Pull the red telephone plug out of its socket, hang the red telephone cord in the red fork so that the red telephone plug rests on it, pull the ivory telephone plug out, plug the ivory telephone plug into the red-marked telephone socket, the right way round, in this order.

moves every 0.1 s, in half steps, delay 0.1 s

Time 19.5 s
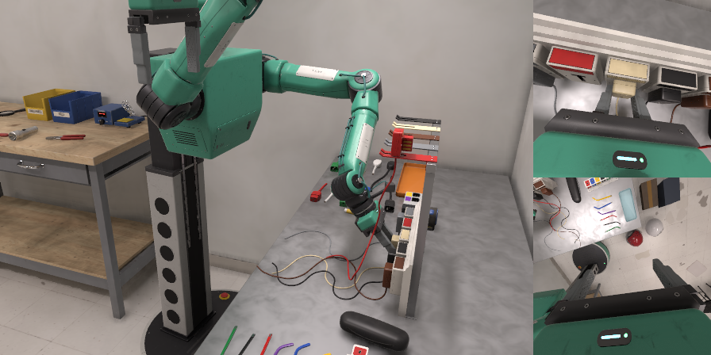C522 R468529435500600500451500413110e496488522 L594662519560577477463500407034e584568606

hold
L492498506
L483498509
L471498513
L458498518
L448498525e497496494
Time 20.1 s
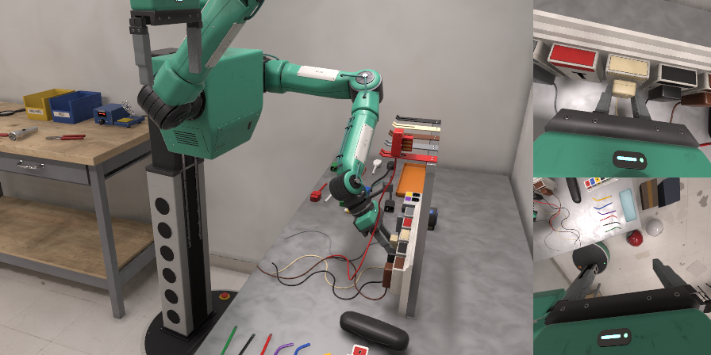C522 R468529434500600500451500413110e496488522 L592662520560576476463500407034e584568606

L454498531
L477498539
L500500550
L515500556
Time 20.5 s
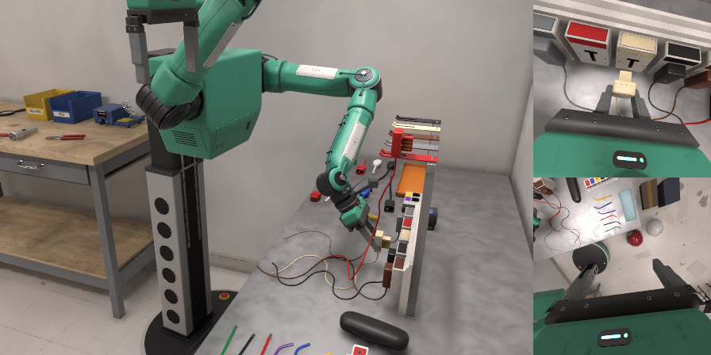C522 R467529435500600500451500413110e496488522 L584662527560577477463500407034e584566607

L521498559e524490545
L528496552e519488541
L531496540e515490534
L529498522e512502528
